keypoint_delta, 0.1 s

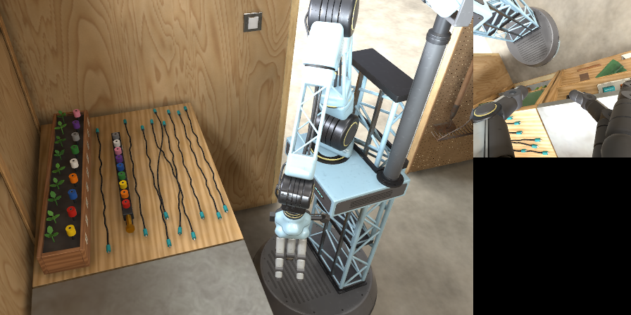R 180 1069 842, 5 98 21, -9 21 -97, 78, tips 0 -59 176, 30 125 157, 0 42 173, -30 125 157. Base. Camera 2073, 1 66 75, 100 -2 0

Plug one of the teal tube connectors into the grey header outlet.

R454498529507499491495498528t500509500i500500500m500491487r500500500 B500500500
